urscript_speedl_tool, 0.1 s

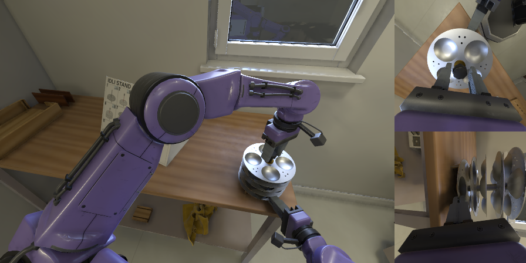R 265 561 277, -22 32 92, -7 -95 31, 4. L 244 417 362, 0 100 0, -89 0 -46, 41. Base. Head 27 41. Camera 1412, 0 66 75, 100 0 0

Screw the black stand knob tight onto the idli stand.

speedl(in_tool([0.000, 0.000, 0.000, 0.00, 0.00, 0.00]), a=5) # right
rq_move(255) # right
speedl(in_tool([0.000, 0.000, 0.000, 0.00, 0.00, 0.00]), a=5) # left
rq_move(251) # left
set_base([0.000, 0.000, 0.00])
set_head([0.00, 0.00])
